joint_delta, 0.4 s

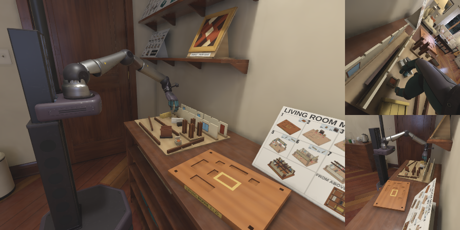R joints -32 75 -26 47 -11 72 112, 678 124 85, 0 0 -100, 8 -100 0, 41, tips 15 19 124, 23 75 125, 6 75 125, -10 40 67, -21 39 59. Torso joints 695. Base. Camera 72 -962 460, 46 83 -32, 88 -48 2

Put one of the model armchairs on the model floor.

R508522500473506513513499t500500500i500500500m500500500r499500500l500500500 B500500500
